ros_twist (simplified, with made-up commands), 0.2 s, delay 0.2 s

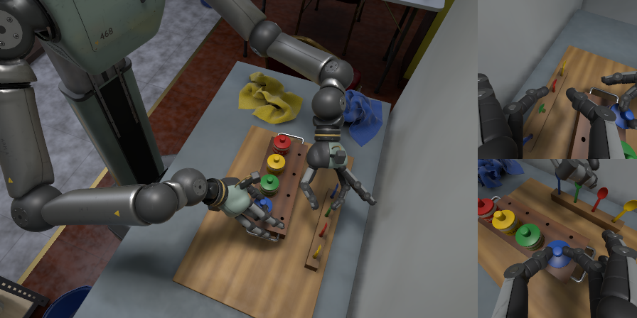R 577 -61 922, 42 57 -70, 81 -59 1, 12, tips 0 -15 144, 23 77 145, 0 14 146, -23 77 145. L 709 10 960, 45 -63 -63, -82 -58 0, 28, tips 0 24 145, 23 -102 129, 0 -22 147, -23 -103 129. Base. Camera 751 -401 1664, -33 46 -83, 81 59 1

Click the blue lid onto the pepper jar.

right_twist: {linear: {x: 0.000, y: -0.002, z: 0.002}, angular: {x: 0.00, y: 0.00, z: 0.00}}
right_gripper: {position: 0.014}
right_thumb: {thumb_x: 0.000, thumb_y: -0.010, thumb_z: 0.003}
right_index: {index_x: 0.000, index_y: 0.000, index_z: 0.000}
right_middle: {middle_x: 0.000, middle_y: 0.015, middle_z: 0.003}
right_ring: {ring_x: 0.000, ring_y: 0.000, ring_z: 0.000}
left_twist: {linear: {x: 0.047, y: -0.085, z: -0.017}, angular: {x: 0.01, y: 0.02, z: -0.14}}
left_gripper: {position: 0.027}
left_thumb: {thumb_x: 0.000, thumb_y: 0.000, thumb_z: 0.000}
left_index: {index_x: 0.000, index_y: 0.000, index_z: 0.000}
left_middle: {middle_x: 0.000, middle_y: 0.000, middle_z: 0.000}
left_ring: {ring_x: 0.000, ring_y: 0.000, ring_z: 0.000}
cmd_vel: {linear: {x: 0.000, y: 0.000}, angular: {z: 0.00}}
